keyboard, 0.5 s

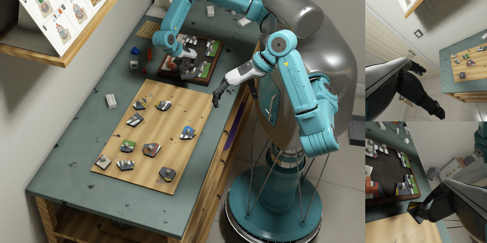R 42 1389 1636, 0 100 0, 92 0 40, 5, tips 15 33 124, 15 62 125, 7 44 72. L 173 1034 1096, 0 100 0, 98 0 21, 96, tips 15 12 123, 21 -106 124, 4 -106 125. Base. Camera 1509, 1 72 70, 100 -2 0

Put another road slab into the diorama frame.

R> a1 w39 e33 x3
